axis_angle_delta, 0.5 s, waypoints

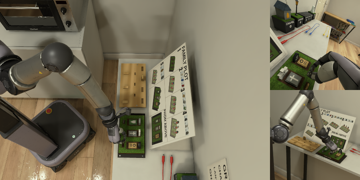R 217 -561 65, 36 -26 -90, -81 -57 -16, 3, tips 12 28 104, 13 48 105, 6 38 53, -8 36 47. Base. Camera 65 -764 1065, 32 30 -90, 68 -74 0

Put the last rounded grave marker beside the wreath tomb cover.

position: -2.3 -1.5 -1.8; rotation: 0.90 0.22 -0.37 2.3; gripper: 0.0; thumb: 0.1 1.2 -0.4; index: 0.2 -1.0 -0.4; middle: 0.0 0.0 0.0; ring: 0.0 0.0 0.0
base: 0.0 0.0 0.0
